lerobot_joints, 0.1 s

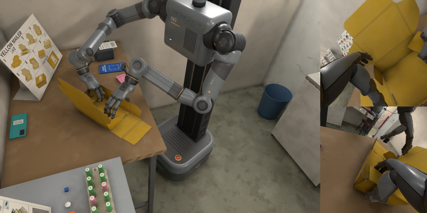R joints 27 60 -36 100 97 -67 -71, 520 -225 836, 9 1 -100, -9 100 0, 60, tips 15 11 123, 28 91 124, 6 83 124, -14 43 57. L joints 23 10 -56 107 -21 -96 70, 505 -22 905, 17 4 -99, -96 -20 -17, 96, tips 17 26 115, 30 -116 116, 6 -119 117, -19 -119 114. Torso joints 672. Base. Camera 909 672 1743, -49 -49 -72, -75 66 5
{"right_j1.pos": 27.2, "right_j2.pos": 60.0, "right_j3.pos": -36.2, "right_j4.pos": 99.9, "right_j5.pos": 96.6, "right_j6.pos": -67.2, "right_j7.pos": -70.5, "right_grip.pos": 63, "right_thumb_x.pos": 15.0, "right_thumb_y.pos": 10.7, "right_thumb_z.pos": 123.2, "right_index_x.pos": 27.7, "right_index_y.pos": 91.3, "right_index_z.pos": 124.2, "right_middle_x.pos": 5.6, "right_middle_y.pos": 83.0, "right_middle_z.pos": 124.3, "right_ring_x.pos": -13.5, "right_ring_y.pos": 42.6, "right_ring_z.pos": 57.2, "left_j1.pos": 22.6, "left_j2.pos": 10.4, "left_j3.pos": -56.1, "left_j4.pos": 107.2, "left_j5.pos": -20.7, "left_j6.pos": -96.0, "left_j7.pos": 70.3, "left_grip.pos": 100, "left_thumb_x.pos": 16.9, "left_thumb_y.pos": 26.5, "left_thumb_z.pos": 115.3, "left_index_x.pos": 30.2, "left_index_y.pos": -116.4, "left_index_z.pos": 116.4, "left_middle_x.pos": 5.6, "left_middle_y.pos": -118.9, "left_middle_z.pos": 116.9, "left_ring_x.pos": -19.2, "left_ring_y.pos": -119.2, "left_ring_z.pos": 113.8, "t1.pos": 671.7, "forward.pos": 0.0, "left.pos": 0.0, "turn_left.pos": 0.0}

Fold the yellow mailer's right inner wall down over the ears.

{"right_j1.pos": 27.3, "right_j2.pos": 59.7, "right_j3.pos": -36.2, "right_j4.pos": 99.4, "right_j5.pos": 96.8, "right_j6.pos": -67.3, "right_j7.pos": -70.8, "right_grip.pos": 74, "right_thumb_x.pos": 17.0, "right_thumb_y.pos": 3.7, "right_thumb_z.pos": 123.1, "right_index_x.pos": 28.1, "right_index_y.pos": 93.6, "right_index_z.pos": 124.1, "right_middle_x.pos": 5.6, "right_middle_y.pos": 88.2, "right_middle_z.pos": 124.5, "right_ring_x.pos": -13.5, "right_ring_y.pos": 40.5, "right_ring_z.pos": 65.4, "left_j1.pos": 22.8, "left_j2.pos": 10.2, "left_j3.pos": -55.9, "left_j4.pos": 107.2, "left_j5.pos": -20.6, "left_j6.pos": -96.3, "left_j7.pos": 70.0, "left_grip.pos": 100, "left_thumb_x.pos": 16.4, "left_thumb_y.pos": 16.5, "left_thumb_z.pos": 120.1, "left_index_x.pos": 30.2, "left_index_y.pos": -110.9, "left_index_z.pos": 118.9, "left_middle_x.pos": 5.6, "left_middle_y.pos": -116.0, "left_middle_z.pos": 117.4, "left_ring_x.pos": -19.2, "left_ring_y.pos": -119.2, "left_ring_z.pos": 113.4, "t1.pos": 671.5, "forward.pos": 0.0, "left.pos": 0.0, "turn_left.pos": 0.0}
